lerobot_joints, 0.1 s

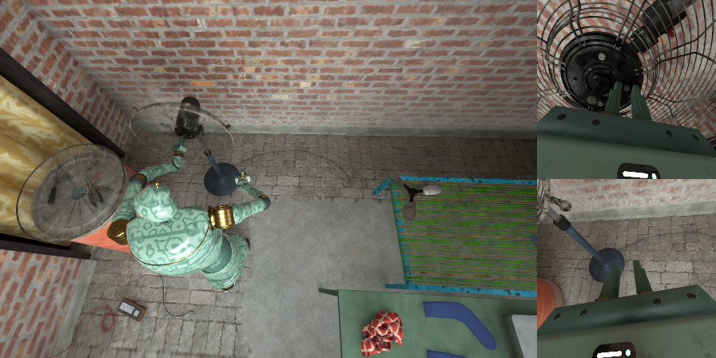R joints 29 43 -66 78 -3 -34 -91, 521 -307 732, 74 3 -67, 5 -100 1, 24. L joints 83 4 -130 51 -8 -61 -157, 737 60 998, 98 -17 1, 14 74 -66, 18. Torso joints 378. Base. Camera -274 -460 2359, 40 -2 -91, -14 -99 -4
{"right_j1.pos": 29.5, "right_j2.pos": 43.1, "right_j3.pos": -65.6, "right_j4.pos": 78.0, "right_j5.pos": -3.4, "right_j6.pos": -33.9, "right_j7.pos": -91.1, "right_grip.pos": 22, "left_j1.pos": 82.7, "left_j2.pos": 3.8, "left_j3.pos": -130.5, "left_j4.pos": 51.4, "left_j5.pos": -8.0, "left_j6.pos": -61.0, "left_j7.pos": -157.3, "left_grip.pos": 16, "t1.pos": 378.4, "forward.pos": 0.0, "left.pos": 0.0, "turn_left.pos": 0.0}

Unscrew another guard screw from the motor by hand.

{"right_j1.pos": 29.5, "right_j2.pos": 43.1, "right_j3.pos": -65.6, "right_j4.pos": 78.0, "right_j5.pos": -3.4, "right_j6.pos": -34.0, "right_j7.pos": -91.1, "right_grip.pos": 22, "left_j1.pos": 81.3, "left_j2.pos": 4.7, "left_j3.pos": -126.6, "left_j4.pos": 51.2, "left_j5.pos": -10.4, "left_j6.pos": -59.9, "left_j7.pos": -148.5, "left_grip.pos": 0, "t1.pos": 378.4, "forward.pos": -0.1, "left.pos": -0.2, "turn_left.pos": 0.0}
